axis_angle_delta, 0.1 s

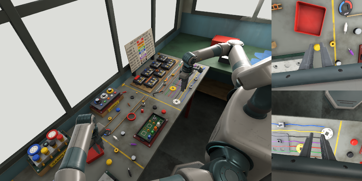R 413 -368 114, 0 1 -100, 8 100 1, 24. L 598 326 114, 0 0 -100, 0 -100 0, 20. Camera 166 483 907, 47 -56 -69, -81 -59 -7

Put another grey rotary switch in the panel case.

right position: -0.5 -8.4 0.0; rotation: -0.49 -0.17 -0.86 0.9
left position: 0.0 0.0 0.0; rotation: 0.92 0.29 -0.27 0.1
